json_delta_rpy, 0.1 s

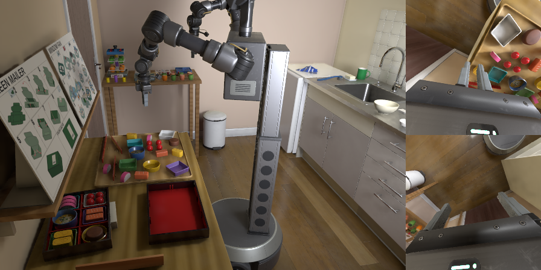R 364 -483 348, 0 0 -100, 0 100 0, 110. L 551 51 186, 5 -7 -100, -51 86 -9, 17. Base. Camera 78 1567 753, 9 -90 -43, -99 -11 2

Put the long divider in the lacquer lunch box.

{"left": {"position": {"x": 4.8, "y": 8.4, "z": -10.4}, "rotation": {"roll": -0.5, "pitch": -0.4, "yaw": 4.1}}}
